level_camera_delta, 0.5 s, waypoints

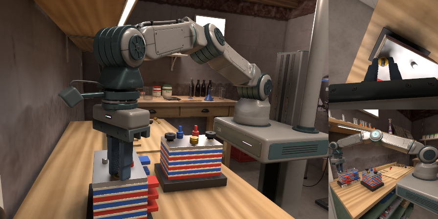R -78 184 370, 0 100 0, -75 0 66, 22. Base. Camera 1180, 1 17 99, 100 -4 0

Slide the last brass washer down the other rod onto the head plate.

R500485501500500500514 B500500500
